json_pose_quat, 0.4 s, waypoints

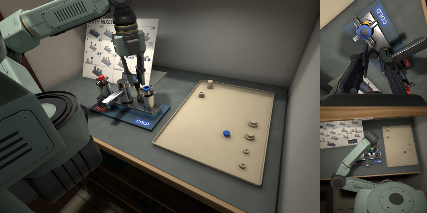R 542 116 137, 0 0 -100, -90 43 0, 22. Base. Camera 190 -288 403, 61 53 -59, 61 -79 -9
{"arm": {"position": [0.542, 0.116, 0.137], "rotation": [0.000, 0.535, -0.845, -0.002], "gripper": 0.022}, "base": [0.000, 0.000, 0.000]}

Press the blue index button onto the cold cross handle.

{"arm": {"position": [0.543, 0.114, 0.144], "rotation": [0.001, 0.532, -0.847, -0.002], "gripper": 0.035}, "base": [-0.001, 0.000, 0.000]}
